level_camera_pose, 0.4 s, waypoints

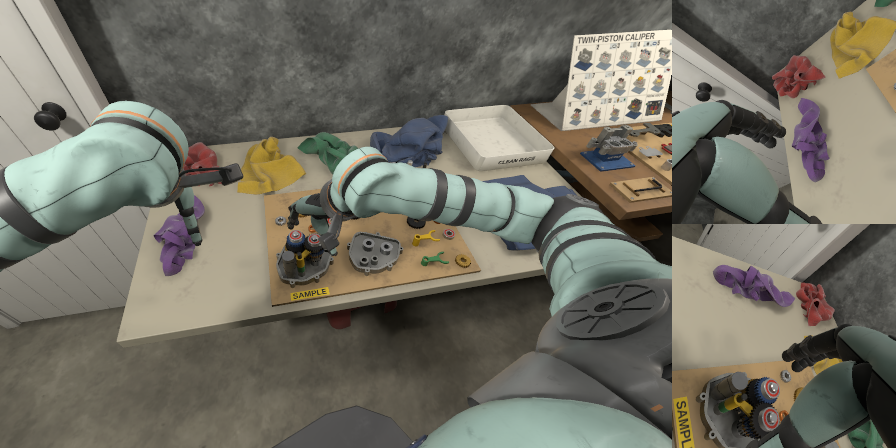R -36 457 379, 0 100 0, -76 0 65, 81, tips 13 -10 103, 20 89 104, 6 90 105. L -213 355 332, 0 100 0, 49 0 -87, 81, tips 13 10 103, 20 -89 104, 6 -89 105. Base. Camera 689, 1 74 67, 100 -1 0
R491614345500600500424500565081t500500500i500500500m500500500 L447589333500600500549500413081t500500500i500500500m500500500 B500500500

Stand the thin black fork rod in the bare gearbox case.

R491615347500600500424501565081m499500500 L447590335500600500549500413081 B574454418
